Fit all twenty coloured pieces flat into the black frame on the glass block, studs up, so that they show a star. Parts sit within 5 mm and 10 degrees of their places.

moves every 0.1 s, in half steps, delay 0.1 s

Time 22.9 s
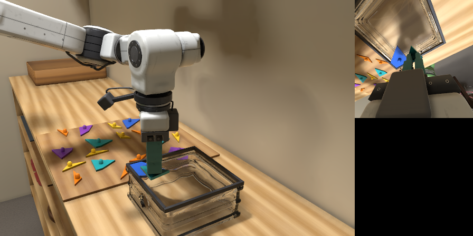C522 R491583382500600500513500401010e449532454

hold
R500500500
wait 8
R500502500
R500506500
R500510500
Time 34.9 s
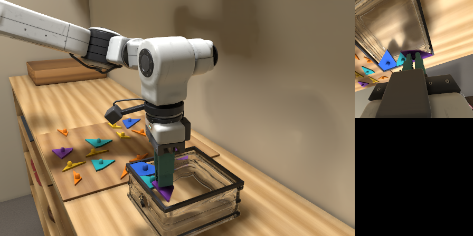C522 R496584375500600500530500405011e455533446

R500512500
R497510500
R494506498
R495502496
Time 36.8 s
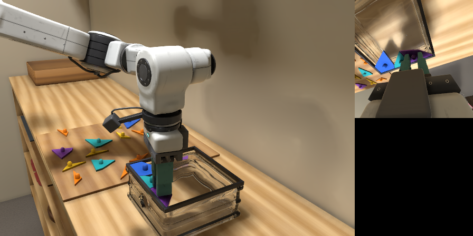C522 R495588374500600500530500405022e454535446

R500470526
R498470553e481478542
R498476584500498500500e462480562
R498488610e443486575
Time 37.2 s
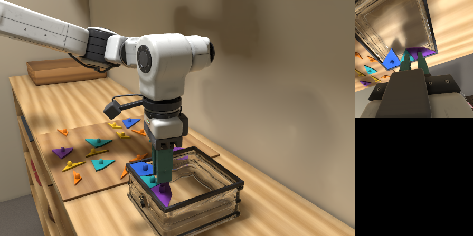C522 R494582380500600500530500405022e452532450

R497498622
R496502627500498500500
R498506628
R498510628502498501500e427494557
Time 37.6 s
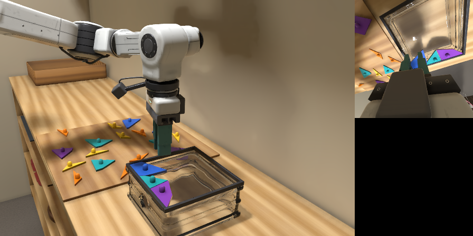C522 R494581404500600500531500405022e438530466

R496512627502498501500e430490551
R496512627e433490543
R496514627500498500500e437494536
R496516627e445494529
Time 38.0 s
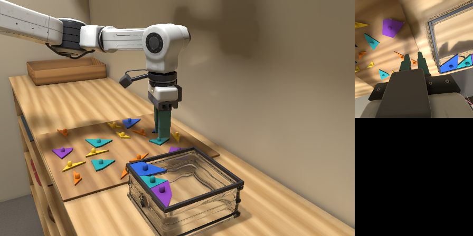C522 R493584432500600500532500405022e423529476

R496520627501498498500e452496523
R498522625501496498500e459496518
R498522625
R498524625
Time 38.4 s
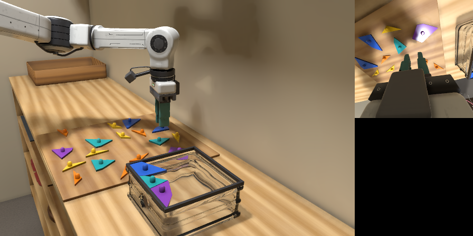C522 R492588459500600500534500406022e413528481

R499528621502498501500
R497534614
R498536594501498498500e500502500
R497536570
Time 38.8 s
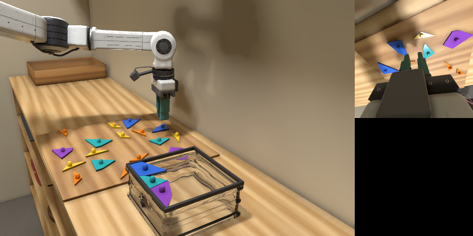C522 R491594484499600500535500406022e409528482

R499532538
R501526514
R500514503
hold
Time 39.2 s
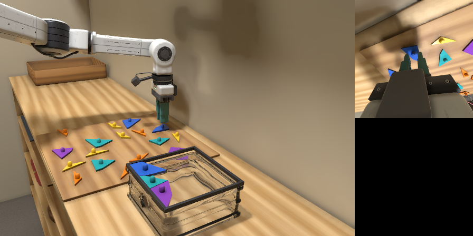C522 R491601494500600500535500407022e410530481

hold
hold
hold
R500508500
R500516500
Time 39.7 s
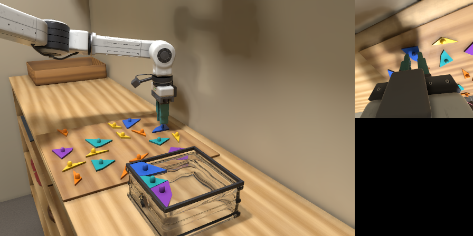C522 R491602495500600500536500407022e410531481

R501518498
R501514498500500500478
R500510500
R500506500
